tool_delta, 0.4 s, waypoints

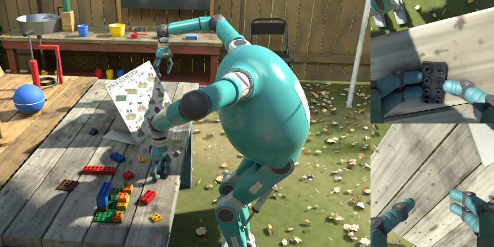R -122 737 2222, -1 100 0, -76 -1 -65, 54, tips 0 -36 146, 12 35 147, -12 35 146. L -97 889 1378, 0 100 0, -37 0 -93, 26, tips 0 23 128, 12 -20 129, -12 -20 129. Base. Camera 887, 0 43 90, 100 0 0

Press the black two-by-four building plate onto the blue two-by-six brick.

R500500500500500500499t500500500i500500500m500500500 L496511467500501502484t500494499i500506499m500506499 B500500500
